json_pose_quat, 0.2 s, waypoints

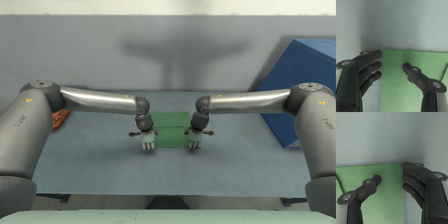R 473 -143 30, 4 1 -100, -100 -1 -4, 38, tips 0 -29 145, 23 27 147, 0 27 147, -23 27 147. L 467 105 31, 4 -1 -100, 100 3 4, 38, tips 0 29 145, 23 -27 147, 0 -27 147, -23 -27 147. Base. Head 0 48. Camera 135 0 680, 67 0 -75, 0 -100 0
{"right": {"position": [0.473, -0.143, 0.030], "rotation": [0.017, -0.711, 0.703, -0.011], "gripper": 0.038, "thumb": [0.000, -0.029, 0.145], "index": [0.023, 0.027, 0.147], "middle": [0.000, 0.027, 0.147], "ring": [-0.023, 0.027, 0.147]}, "left": {"position": [0.467, 0.105, 0.031], "rotation": [0.017, 0.698, 0.716, 0.012], "gripper": 0.038, "thumb": [0.000, 0.029, 0.145], "index": [0.023, -0.027, 0.147], "middle": [0.000, -0.027, 0.147], "ring": [-0.023, -0.027, 0.147]}, "base": [0.000, 0.000, 0.000], "head": [0.001, 0.838]}

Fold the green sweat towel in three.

{"right": {"position": [0.472, -0.143, 0.027], "rotation": [0.014, -0.711, 0.703, -0.014]}, "left": {"position": [0.466, 0.106, 0.028]}, "head": [-0.001, 0.837]}
